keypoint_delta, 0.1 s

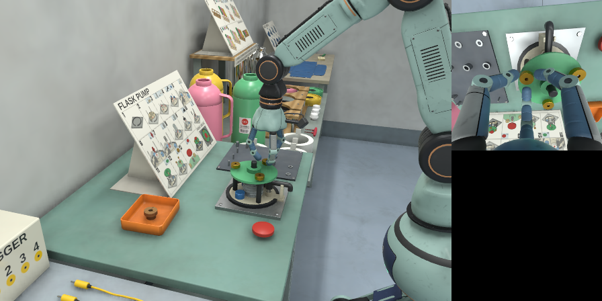R 122 458 972, 0 100 1, -77 0 -64, 30, tips 0 -23 146, 20 11 147, -20 11 147. Base. Camera 568, 1 41 91, 100 -1 0

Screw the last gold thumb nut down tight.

R500501500481500519519500481t500500500i500500500m501500500 B500500500
